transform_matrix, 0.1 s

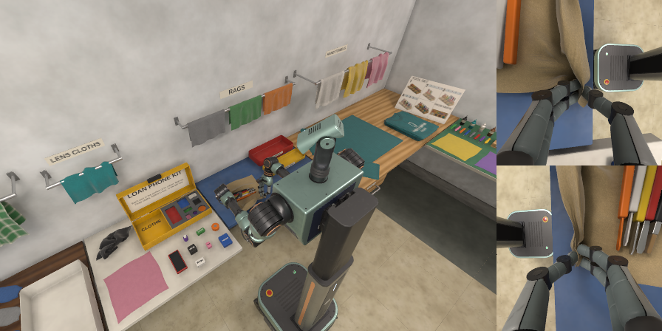R 490 -103 807, -10 33 -94, 99 2 -10, 0, tips 0 -9 147, 12 5 147, -12 7 148. L 470 99 806, -15 -33 -93, -99 6 13, 0, tips 0 11 146, 12 -4 147, -12 -5 148. Base. Camera -324 583 2072, 59 -42 -69, -60 -80 -3
right matrix: 0.013 0.995 -0.099 0.490 0.945 0.020 0.326 -0.103 0.326 -0.098 -0.940 0.807; gripper: 0.000; thumb: 0.000 -0.009 0.147; index: 0.012 0.005 0.147; middle: -0.012 0.007 0.148
left matrix: -0.014 -0.989 -0.147 0.470 -0.940 0.063 -0.335 0.099 0.341 0.133 -0.931 0.806; gripper: 0.000; thumb: 0.000 0.011 0.146; index: 0.012 -0.004 0.147; middle: -0.012 -0.005 0.148
base: 0.000 0.000 0.000

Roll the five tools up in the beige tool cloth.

right thumb: 0.000 0.011 0.137; index: 0.012 -0.009 0.141; middle: -0.012 -0.010 0.140
left matrix: -0.017 -0.986 -0.163 0.460 -0.936 0.073 -0.344 0.099 0.351 0.147 -0.925 0.805; thumb: 0.000 -0.008 0.137; index: 0.012 0.009 0.141; middle: -0.012 0.010 0.140
